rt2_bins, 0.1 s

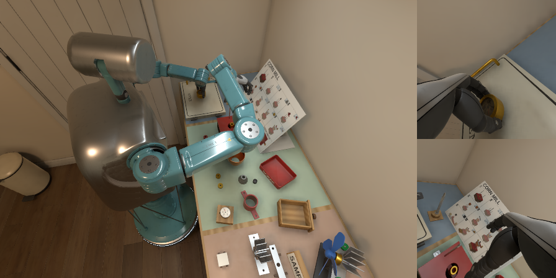R 540 16 1041, 0 0 -100, 100 0 0, 96, tips 15 -12 123, 21 106 124, 4 106 125. L 509 341 831, 1 0 -100, -17 -99 0, 51, tips 16 -11 125, 21 -76 126, 4 -78 126. Base. Camera 112 -544 1666, 25 53 -81, 88 -48 -4

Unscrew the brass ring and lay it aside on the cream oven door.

0 128 128 128 128 128 128 0 128 128 128 128 128 128 128 128 128 128 128 128 128 129 119 116 128 130 128 128 126 128 128 127 128 128 128 128
